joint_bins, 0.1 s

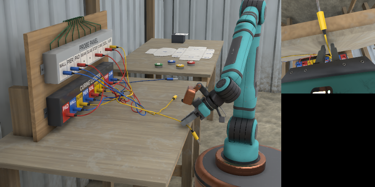R joints -65 -11 134 -59 59 109, 403 351 23, 74 -13 -66, 18 98 0, 18. Camera 594 1914 637, -1 -95 -30, -100 1 -1

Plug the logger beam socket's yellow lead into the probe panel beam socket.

128 128 128 128 128 128 41
